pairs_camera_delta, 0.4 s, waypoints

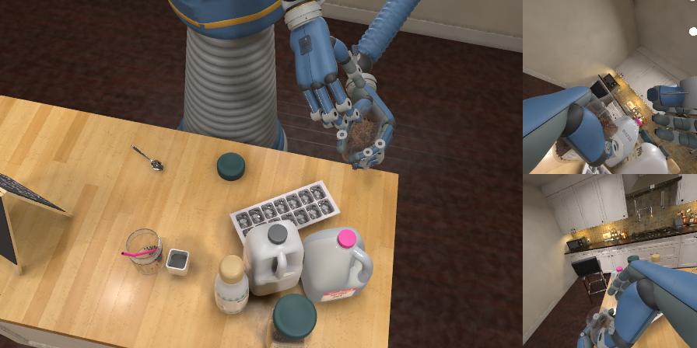R 233 -189 1182, 64 53 55, -25 83 -50, 93, tips 26 16 198, 37 134 200, 7 134 200, -22 134 194. L 242 -61 1279, -59 74 -32, -80 -52 28, 20, tips 27 -49 196, 37 -101 197, 8 -89 198, -22 -100 193. Camera 1246, 5 -51 -86

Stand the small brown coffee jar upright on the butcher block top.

R: position x=+45 y=+37 z=+37 rotation rx=-0.2 ry=+0.1 rz=+0.0 grip=+1 thumb thumb_x=+0 thumb_y=-1 thumb_z=+0 index index_x=+0 index_y=-1 index_z=+0 middle middle_x=+0 middle_y=+1 middle_z=+0 ring ring_x=+0 ring_y=+0 ring_z=+0 | L: position x=+0 y=-1 z=+0 rotation rx=+0.4 ry=+0.4 rz=-0.1 grip=-15 thumb thumb_x=+3 thumb_y=-24 thumb_z=-7 index index_x=+0 index_y=+11 index_z=-3 middle middle_x=+0 middle_y=+5 middle_z=-2 ring ring_x=+0 ring_y=+2 ring_z=+0
